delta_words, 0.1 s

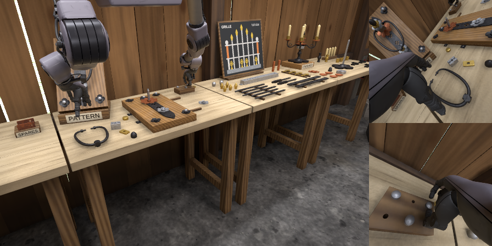R 11 465 1590, -3 100 5, -30 -5 95, 15, tips 16 25 108, 23 68 109, 5 43 74, -11 40 66, -27 38 59. L -423 349 893, 0 100 0, 6 0 -100, 96, tips 15 12 123, 26 -105 124, 5 -106 125, -16 -106 122, -40 -102 103. Base. Camera 1323, -1 43 90, 100 3 0

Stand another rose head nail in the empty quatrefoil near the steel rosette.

R down 8 tipaway 0 close 5t500505500i500495500m500500500r500500500l500500500 L right 0 B500500500
